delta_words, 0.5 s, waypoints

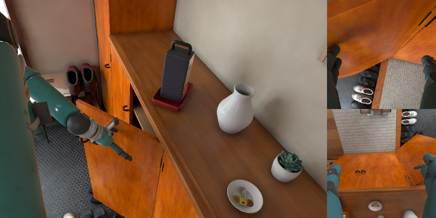R -178 364 227, 0 100 0, -39 0 92, 126, tips 0 -75 146, 12 74 147, -12 74 147. L -92 763 606, 51 80 33, 54 0 -84, 126, tips 0 75 145, 12 -73 147, -12 -74 147. Camera 1601, 7 67 74, 99 -11 0

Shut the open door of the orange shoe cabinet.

R right 0 L right 17 down 10 away 73 tipaway 6 cw 9 tipright 2t500500500i500499500m500500500
